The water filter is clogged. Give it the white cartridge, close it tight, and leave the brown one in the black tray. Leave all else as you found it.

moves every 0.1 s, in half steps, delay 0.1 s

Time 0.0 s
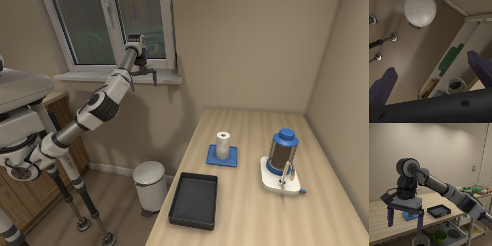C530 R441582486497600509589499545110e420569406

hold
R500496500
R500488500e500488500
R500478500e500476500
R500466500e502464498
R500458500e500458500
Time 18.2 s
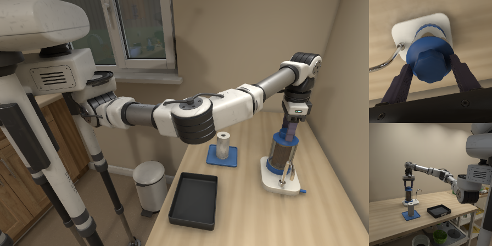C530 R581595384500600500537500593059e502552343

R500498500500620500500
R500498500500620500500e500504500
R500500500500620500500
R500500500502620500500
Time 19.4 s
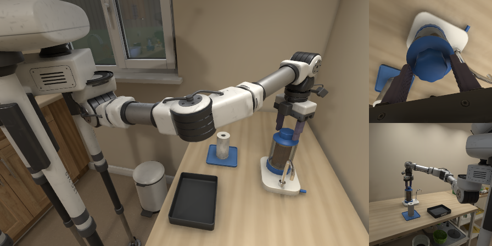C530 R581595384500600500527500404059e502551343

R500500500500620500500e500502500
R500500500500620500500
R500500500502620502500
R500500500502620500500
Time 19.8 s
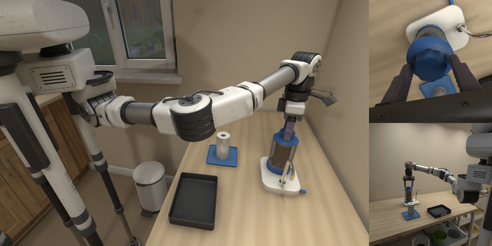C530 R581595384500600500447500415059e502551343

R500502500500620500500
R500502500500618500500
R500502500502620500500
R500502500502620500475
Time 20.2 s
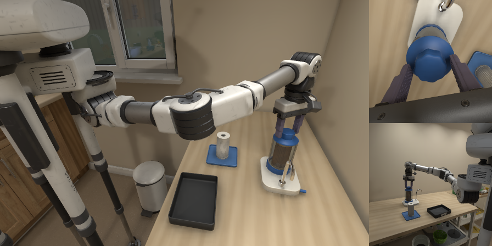C530 R581595384500600500402500481059e502550343

R500502500502620500500
R500500502502612500500
R500500500500574502500e500502502
hold
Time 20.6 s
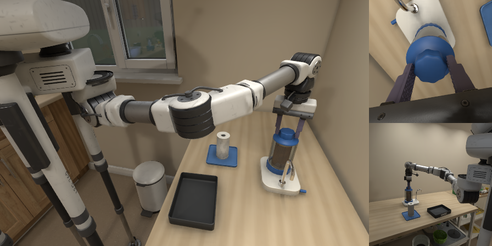C530 R581595384500600500419500559047e501549342

R500498500500506500500
hold
hold
hold
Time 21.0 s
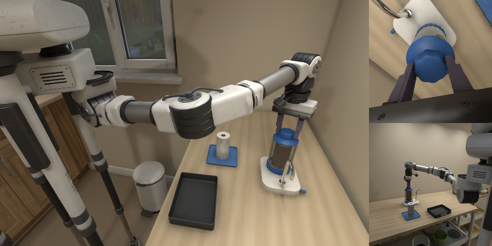C530 R581595384500600500428500569046e501549343

hold
R500498500500454500500
R500498500500408500500
R500498500500384500500
R500498500498384500500
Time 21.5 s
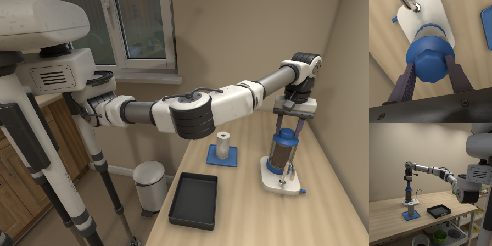C530 R581595384500600500407500536046e501549343

R500498500498382500500
R500498500498382500500
R500498500498382500500
R500498500498382500500
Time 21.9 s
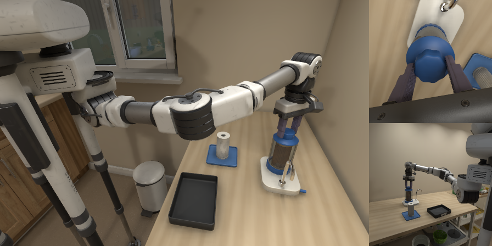C530 R581595384500600500414500448046e502550343

R500498500498382500500
R500498500498382500500
R500498500498382500500e502506502
R500498500498382498500
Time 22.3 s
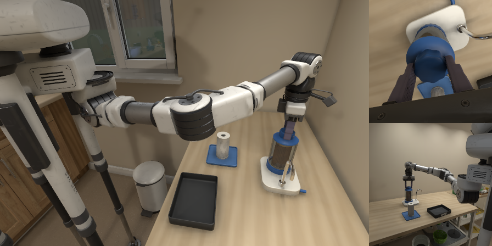C530 R581595384500600500469500405046e502550343

R500498500498382498500
R500498500498382498500
R500498500498382500500
R500498500498382498500
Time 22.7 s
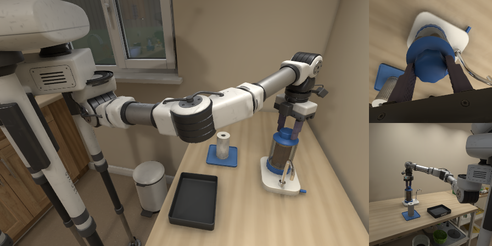C530 R581595384500600501548501412046e502551343

R500498500498382498500
R500498500498382498500
R500498500498382498500
R500498500498382496500
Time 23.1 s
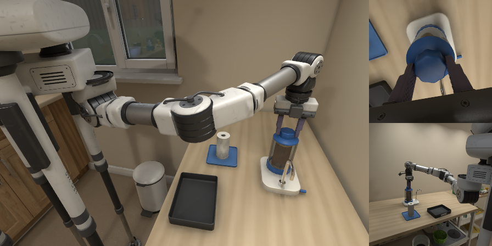C530 R581595384499600501597501475046e502551343

R500498500498382496500
R500498500498382496500
R500500500498382496500e496508494
R500500500500382496500
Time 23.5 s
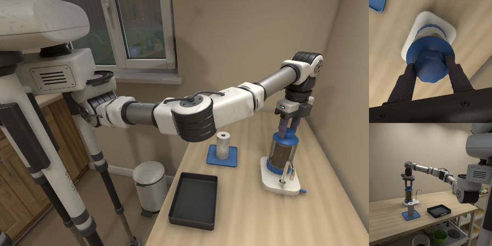C530 R581595384499600500585501553046e502551344

R500498500502382498500
R500498500502382498500
R500498500502382498500
R500498500502390498513
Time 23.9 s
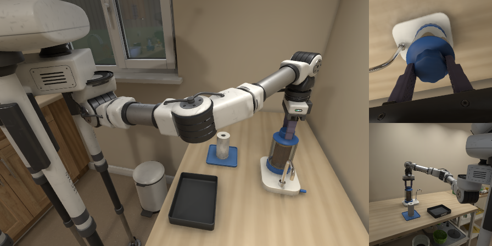C530 R581595384500600499519501598046e502552343

R500498500502428500500
R500500500502476500500
R500500500502516500500
R500500500502542500500
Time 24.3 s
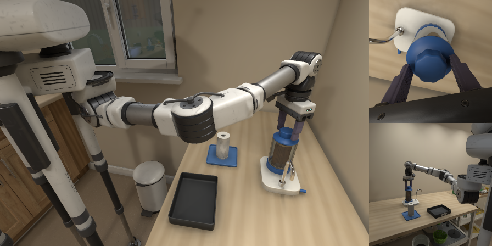C530 R581595384500600500479500598059e502552343

R500498500502574500500
R500498500500598500500
R500498500500612500500
R500498500500614500500e500504500
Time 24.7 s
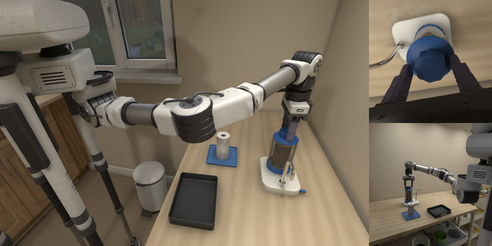C530 R581594384500600500532500595059e502552343

R500500500502614500500
R500500500502614500500
R500500500500614500500
R500500500500614500500
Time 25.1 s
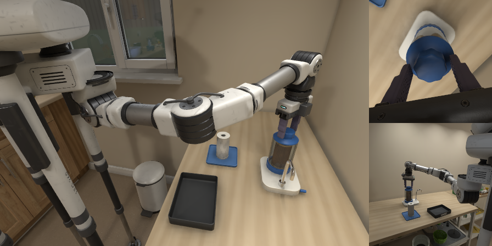C530 R581594384500600500590500543059e502552343

R500500500500614500500
R500500500502614500500
R500500500502614500500
R500500500500614500500
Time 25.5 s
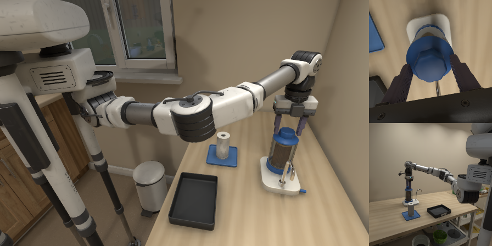C530 R581594384500600500594500467059e502551343

R500500500500614500500
R500500500500614500500
R500500500502614500500e498502498
R500500500502614500500
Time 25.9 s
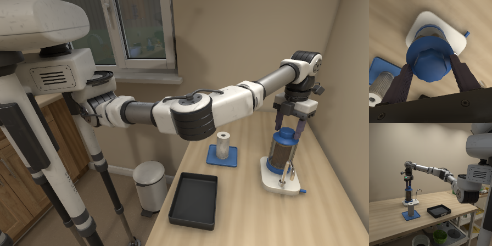C530 R581594384500600500543500410059e502550343

R500500500500614500500
R500500500500614500500
R500500500500614500500
R500500500502614500500
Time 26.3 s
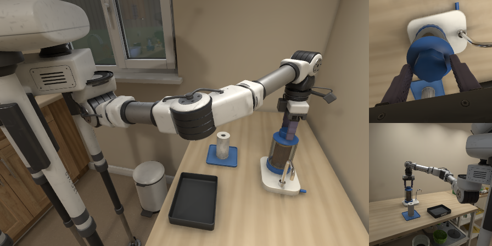C530 R581594384500600500466500406059e502550343

R500500500502614500500e502502500
R500500500500614500500
R500502500500614500500
R500502500500614500500
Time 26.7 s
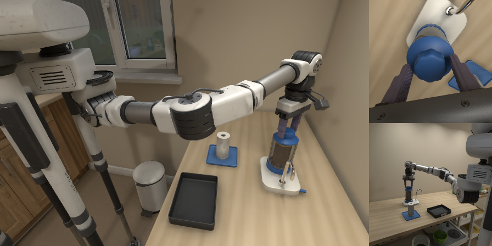C530 R581594384500600500409500458059e502550343

R500502500502614500500
R500502500502614500475
R500502500502614500500
R500500500502606500500
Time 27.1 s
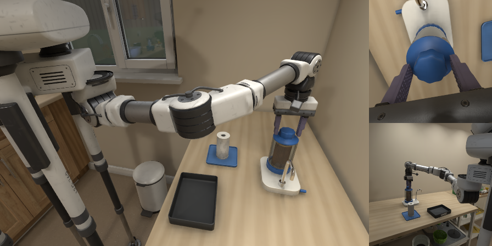C530 R581595384500600500406500535058e502549343

R500500500500570500500
hold
hold
R500498500500500500500
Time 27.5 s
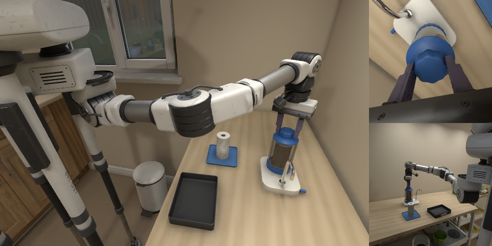C530 R581595384500600500428500569046e501548343

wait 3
R500498500500456500500
R500498500500412500500
R500498500500386500500e502512500
R500498500498384500500
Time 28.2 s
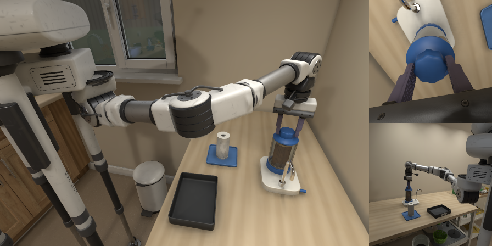C530 R581595384500600500407500538046e501548343

R500498500498384500500
R500498500498384500500
R500498500498384500500
R500498500498384500500
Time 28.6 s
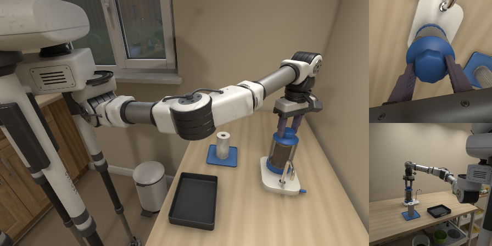C530 R581595384500600500409500459046e502550343

R500498500498384500500
R500498500498386500500
R500498500498386500500
R500498500498384498500
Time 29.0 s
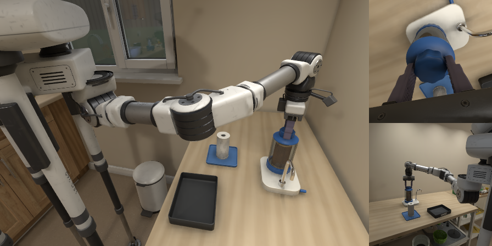C530 R581595384500600500465500406046e502550343

R500498500498384498500
R500498500498384498500
R500498500498384500500
R500498500498384498500
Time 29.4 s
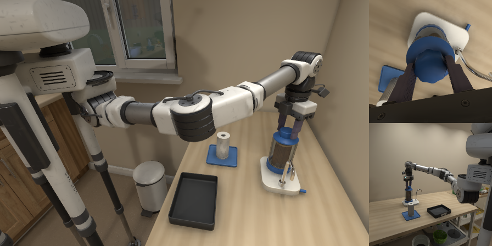C530 R581595384500600501543501410046e502551343

R500498500498384498500e504508502
R500498500498384498500
R500498500498384496500
R500498500498384496500
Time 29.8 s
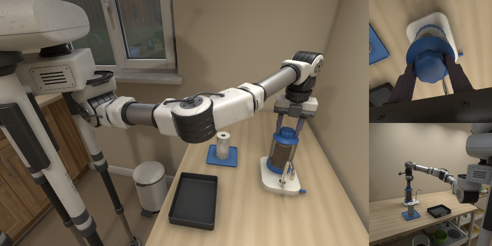C530 R581594384499600501595501468046e502552343

R500498500498384496500
R500498500498384496500
R500500500500386496500
R500500500500386496500
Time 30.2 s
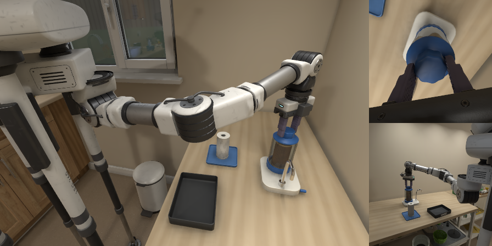C530 R581594384499600500589501546046e502552344

R502500500500384498500
R502498498502390498500
R502496498502428498500
R500494500
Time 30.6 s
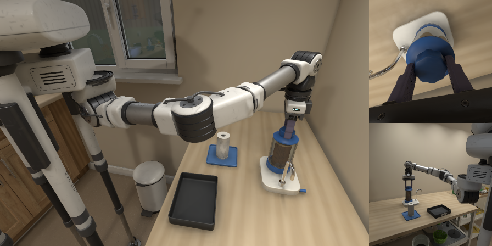C530 R581594384499600500532500595046e502552344

hold
hold
R500498500
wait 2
R500482500500502500500
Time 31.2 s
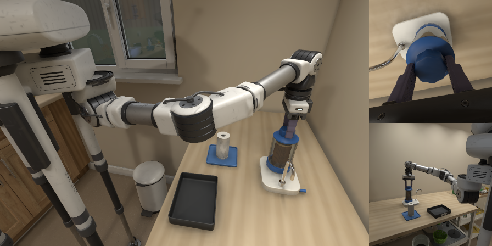C530 R581594384500600500528500596046e502551343

R500464500500508500500
R500442500500524500500
R500428500500542500500e496448514
R500414502500556500500e496438520
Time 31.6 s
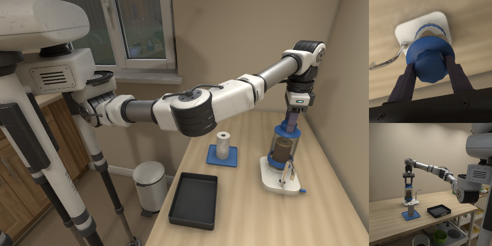C530 R581584384500600500542500591046e502545345

R498406502500562498500e496440522
R498404502502564500500e496446526
R498408502502564500500e500452530
R496424524500562500500e504458536
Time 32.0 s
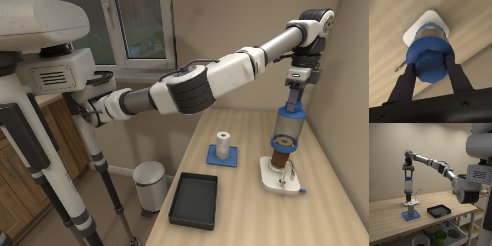C530 R581567384500600500573500568046e502536349

R491446548500560500500
R487470574500560500500
R485488586500564500500
R483500596500564500500
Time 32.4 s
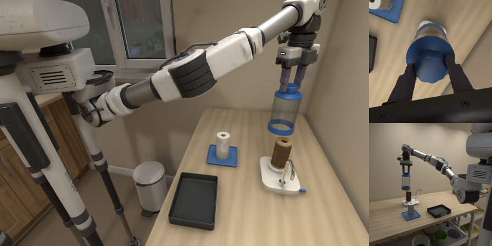C530 R579558394500600500595500532046e503530356

R481502596502564500500
R481510594502564500500
R483520590502564500500
R485540582500564500500
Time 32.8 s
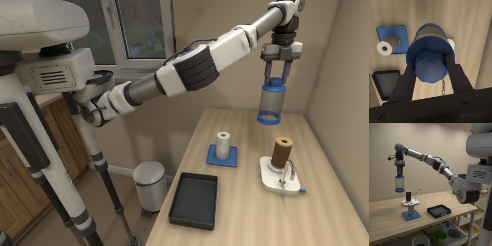C530 R575559413500600500599500488046e505528363

R487558570500564500500
R491574550500564500500
R494584534502564500500
R498592516502564500500
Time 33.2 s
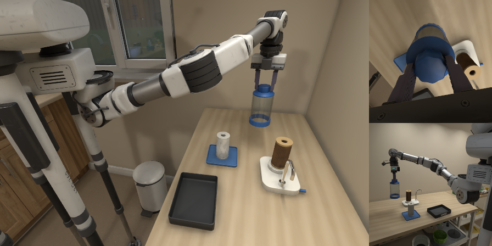C530 R573571426500600499584499446046e507531367

R498594506502564500500
R500590500500562500500
R500582500500556500500
R500564500500544500500
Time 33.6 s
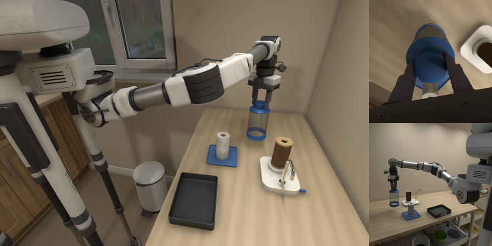C530 R573590427500600500554499416046e509539364

R500544500502530500500
R500522500502516500500
hold
hold
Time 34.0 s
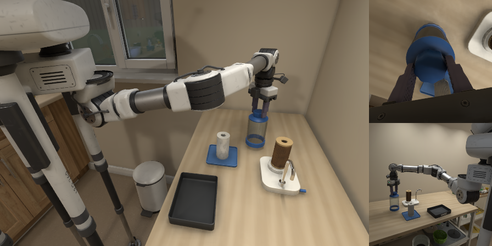C530 R573598427500600500537500407046e509543363

hold
R500506500
R500516500
R500522500
R500522500500500500523
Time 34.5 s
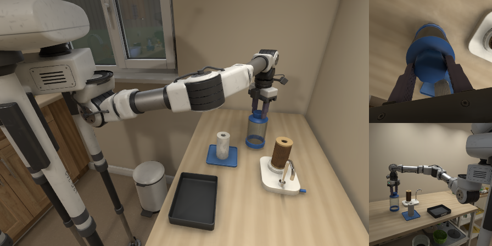C530 R573601427500600500537500407046e510544362

R500514500
hold
hold
hold
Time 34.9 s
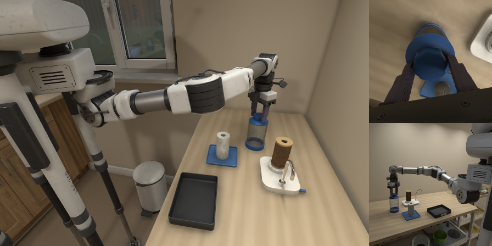C530 R573603427500600500537500407060e510545362

hold
hold
hold
hold
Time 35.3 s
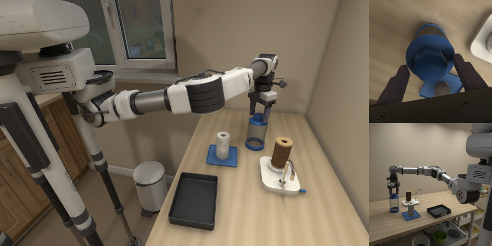C530 R573603427500600500537500407069e510545362

R500484498494514498511
R502468496488530494500
R504450484484546486500
R504448466482558480500
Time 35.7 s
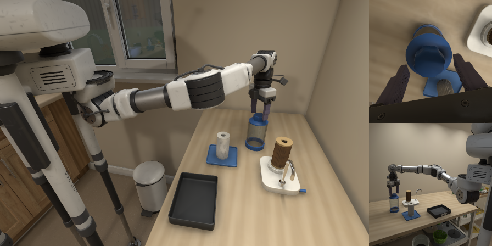C530 R573599427503600495525494403069e510542364

R509466442480566476500
R511490426482568474500
R513508418484566470500
R511510414484566466500e484496464
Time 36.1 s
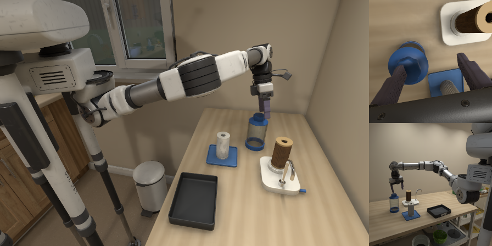C530 R575594413516596476472481406080e505532360

R511510416486564464500e488506466
R511512418490564462500
R511512422492560460500
R509512426492554460500
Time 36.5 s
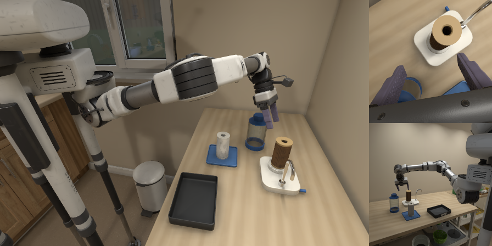C530 R577596398525589461435486425080e503532355

R509508442494540468500
R506506460496528476500
R502504480498514488500
R500502494500506496500
